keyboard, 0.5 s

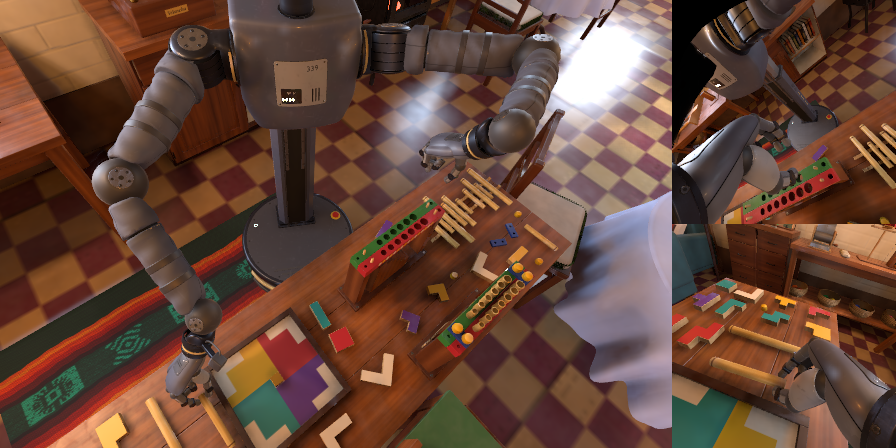R -239 920 95, 27 91 -30, -79 3 -62, 5, tips 15 31 124, 16 59 125, 6 44 67, -10 41 59, -21 40 54. L 286 608 536, 5 100 -5, 65 -7 -76, 34, tips 15 -22 124, 24 -71 125, 6 -71 125, -10 -40 66, -21 -39 59. Base. Camera 1730, 7 84 53, 100 -8 0

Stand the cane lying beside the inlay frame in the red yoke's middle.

R> d68 r65 w50 i15 e12 l4 x5 thumb 0 5 -1 index 0 -4 -2 middle 0 1 -2 ring -1 1 -2 little -1 2 -1
